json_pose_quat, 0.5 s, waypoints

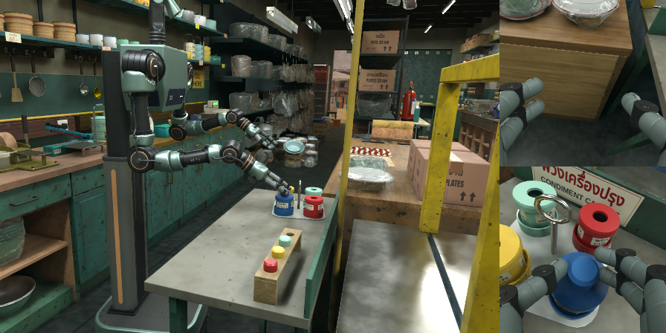R 588 -224 93, 82 10 -56, 27 -94 22, 26, tips 0 -22 145, 12 19 146, -12 22 147. L 515 269 165, 81 -12 -58, -14 -99 0, 76, tips 0 47 145, 12 -46 147, -12 -46 147. Base. Camera 589 -1471 461, -10 97 -23, 99 11 3
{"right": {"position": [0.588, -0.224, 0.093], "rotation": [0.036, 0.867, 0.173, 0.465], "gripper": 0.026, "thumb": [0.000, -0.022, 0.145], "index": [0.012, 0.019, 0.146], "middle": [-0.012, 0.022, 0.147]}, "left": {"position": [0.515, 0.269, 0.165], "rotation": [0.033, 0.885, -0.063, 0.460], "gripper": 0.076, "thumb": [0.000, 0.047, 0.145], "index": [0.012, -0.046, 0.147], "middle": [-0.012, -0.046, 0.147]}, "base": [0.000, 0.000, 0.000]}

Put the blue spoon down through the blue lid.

{"right": {"position": [0.589, -0.223, 0.090], "gripper": 0.007, "thumb": [0.000, -0.017, 0.143], "index": [0.012, 0.015, 0.145], "middle": [-0.012, 0.017, 0.145]}}
